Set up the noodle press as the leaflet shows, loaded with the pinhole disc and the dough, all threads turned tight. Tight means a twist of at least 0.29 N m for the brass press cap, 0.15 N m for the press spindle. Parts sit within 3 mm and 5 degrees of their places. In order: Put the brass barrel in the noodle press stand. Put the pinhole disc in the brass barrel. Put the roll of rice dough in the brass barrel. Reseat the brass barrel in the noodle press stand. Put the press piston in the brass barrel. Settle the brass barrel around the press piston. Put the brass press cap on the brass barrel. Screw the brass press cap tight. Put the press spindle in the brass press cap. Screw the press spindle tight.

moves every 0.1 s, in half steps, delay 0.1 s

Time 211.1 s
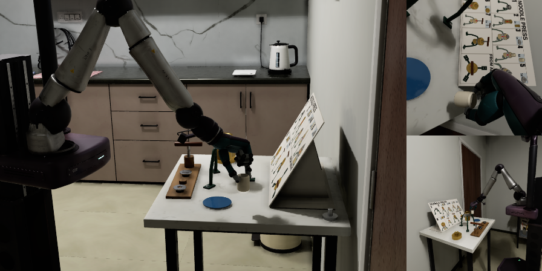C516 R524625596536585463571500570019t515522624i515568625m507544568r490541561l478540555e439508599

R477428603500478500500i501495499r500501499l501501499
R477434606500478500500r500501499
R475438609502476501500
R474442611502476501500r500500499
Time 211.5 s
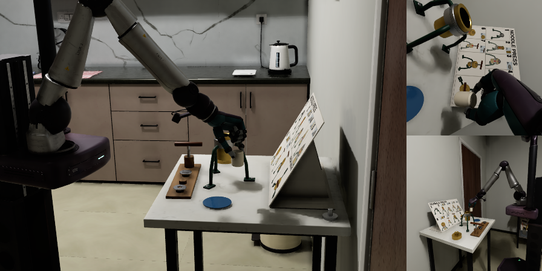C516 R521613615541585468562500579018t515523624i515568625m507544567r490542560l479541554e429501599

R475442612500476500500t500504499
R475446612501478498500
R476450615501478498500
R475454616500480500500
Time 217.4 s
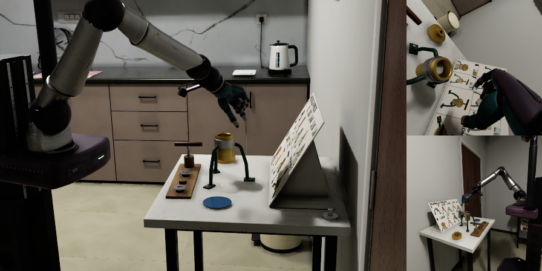C516 R525599646548586481536500593048t515504624i515590625m506543574r490540566l479539560e436509576

R432534569500494500500
R446538555
R462540537
R478528519
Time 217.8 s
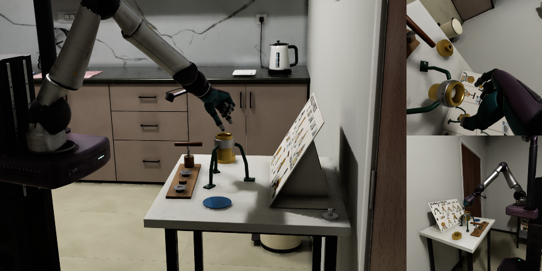C516 R514606658549586482533500594050t515502624i515591625m506543574r490540566l479539560e431503595

R490512507
hold
hold
hold
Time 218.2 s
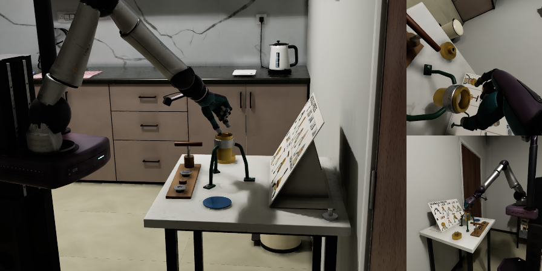C516 R513609660549586483533500594050t515502624i515591625m506543574r490540566l479539560e429501604

R496514499
R496528499
R496534499
R498530499
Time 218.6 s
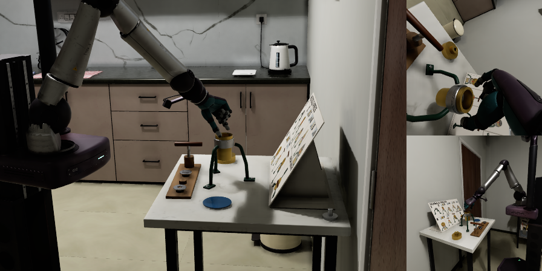C516 R512612660548586483533500594050t515502624i515591625m506543574r490540566l479539560e429502608

hold
hold
R497500498
hold
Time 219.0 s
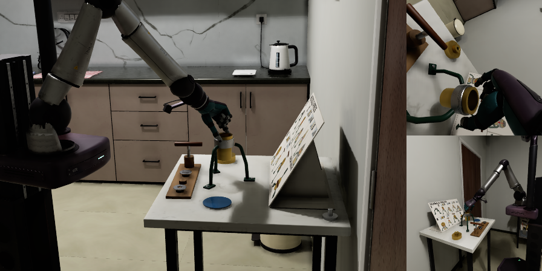C516 R513615659549586483533500594050t515502624i515591625m506543574r490540566l479539560e429503614

hold
hold
Rt500513500i500487500
hold
Rt500512500i500489500
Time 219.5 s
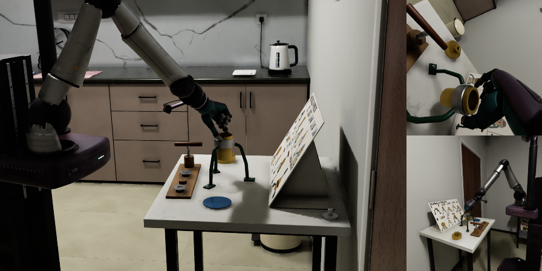C516 R513615659549586483533500594040t515509624i515584625m506543574r490540566l479539560e429503614

Rt500502500i501496500
Rt501504500i501495500m500500498r500500498l500500498
Rt501508499i501490499m500500497r500500497
Rt501509499m500500497r500500497l500500497
Rt500510499i501489499m500500497r500500497
R498498499t501512499i502487499r500501498l500501498
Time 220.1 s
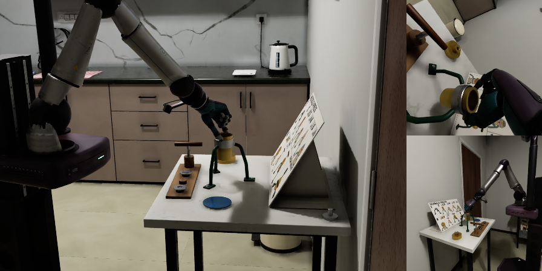C516 R513615659549586483533500594034t515512624i515580625m506544571r490540563l478539557e429503614

R498494499t501513499i502486499m500500498r500501498
R498482499t501514499i501485499m500500498l501501499
R496462499500498500500t501516498i501484498l501500499
R496444499t500517498i501483498r500500499
R498432499501500498500t500518497i502482497m500501499r500501498l500500499
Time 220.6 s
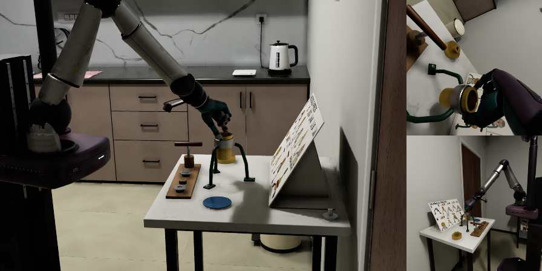C516 R513613660548586483533501594034t516513624i515580626m506544568r490541561l479540555e429502611

R498430499t499519497i502481497m500501498l500500499
R497432500t499521497i502480496l500501498
R494432501i502478496m500500498r499500498
R488414499t500523496i502477495m500500498
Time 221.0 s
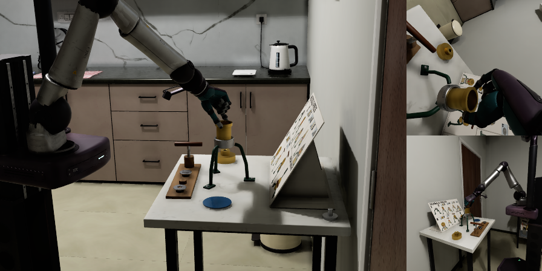C516 R513602659549586483533500594034t516513624i515579626m506545566r490542559l479541554e430502594

R478396493500498500500t500524496i502476495r500501498l500500499
R447400480i502477495m500500498l500500499
R416422472t500523496
R392460463500498500500t500522496i502478496r500500499l500501499
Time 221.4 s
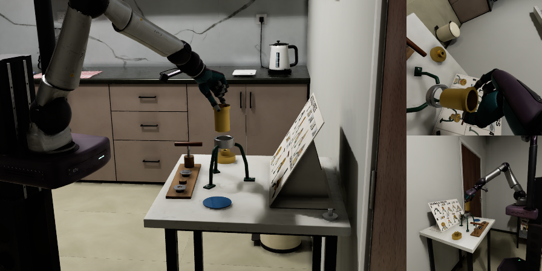C516 R510587658549586483533500594034t516513625i515579625m506545564r490543557l478541552e424501582

R385492463500496500500i502479496
R389532461m500501499
R402562463
R425570473
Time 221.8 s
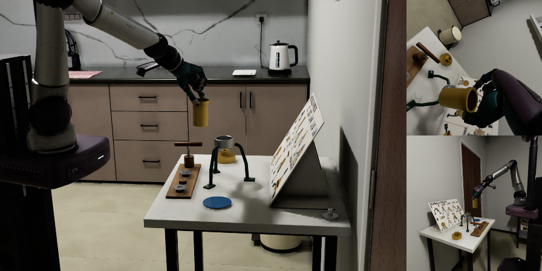C516 R492583652550585484531500595034t516513624i516579625m506545563r490543556l478542551e405495579

R450564483
R468554489500498500500
R476552492
R480548493
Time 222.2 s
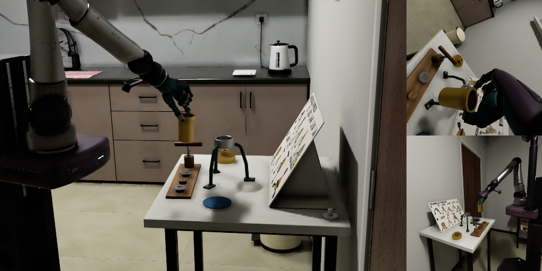C516 R482595649549585484531500595034t516513624i516579625m506545562r490543556l478542551e398493586

R484544495
R486540495
R491538496500500500500
R491538496
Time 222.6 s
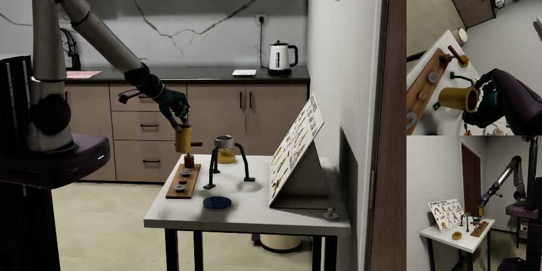C516 R479604648550585485530500595034t516513624i516579625m506545562r490543556l478542551e400492594

R491540496e542508511
R491544496e549510512
R491562496500498500500e571518519
R492576497e589526528
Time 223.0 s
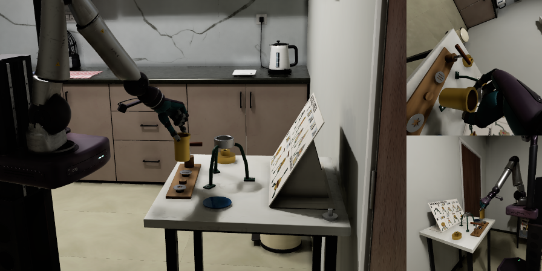C516 R478611647549586485530500595034t516513624i516579625m506545562r490543556l478542551e406493597

R492576497e589532528
R495562496
R495536496
hold
